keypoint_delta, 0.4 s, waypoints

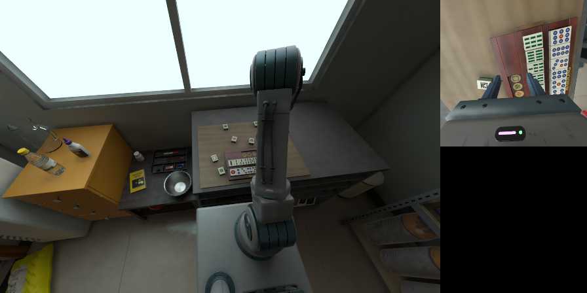R 233 663 502, -1 100 0, 0 0 -100, 56. Base. Camera 736, 0 79 61, 100 0 0

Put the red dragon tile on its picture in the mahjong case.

R377508589519501496483499500 B500500500
